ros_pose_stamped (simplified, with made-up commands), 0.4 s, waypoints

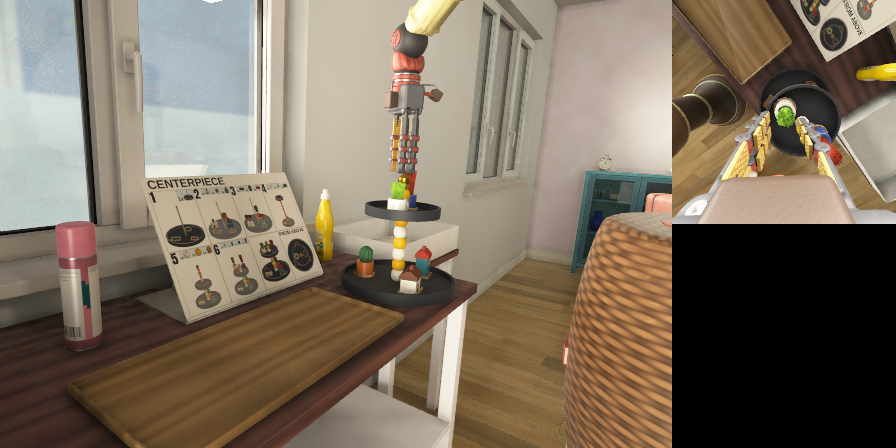R 603 -306 324, 0 1 -100, 79 -62 0, 45. Base. Camera 198 611 361, 53 -83 -19, -84 -54 4
pose: {position: {x: 0.6032, y: -0.3064, z: 0.3239}, orientation: {x: -0.899, y: -0.439, z: -0.003, w: 0.002}}
gripper: {position: 0.0448}
base: {forward: 0.0000, left: 0.0000, turn_left: 0.000}

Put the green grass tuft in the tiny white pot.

pose: {position: {x: 0.5544, y: -0.2824, z: 0.3679}, orientation: {x: -0.899, y: -0.439, z: -0.001, w: 0.003}}
gripper: {position: 0.0848}
